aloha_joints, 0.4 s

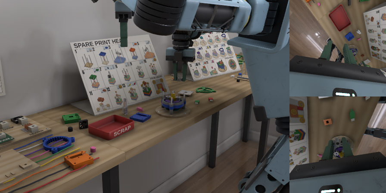R joints 97 10 -89 106 -101 92 -6, 365 29 117, 0 0 -100, -98 -21 0, 25. L joints 117 71 -77 115 -79 107 -99, 400 370 301, 1 0 -100, 57 -82 1, 33. Torso joints 466. Base. Camera -155 1158 429, 50 -81 -30, -85 -52 0
[2.038, 1.244, -1.341, 2.005, -1.374, 1.870, -1.734, 0.30, 1.695, 0.175, -1.551, 1.855, -1.763, 1.610, -0.106, 0.23, 0.466, 0.000, 0.000, 0.000]

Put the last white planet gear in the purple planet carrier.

[2.039, 1.238, -1.342, 2.004, -1.374, 1.871, -1.730, 0.30, 1.694, 0.181, -1.550, 1.858, -1.764, 1.608, -0.108, 0.00, 0.466, -0.013, 0.052, 0.091]
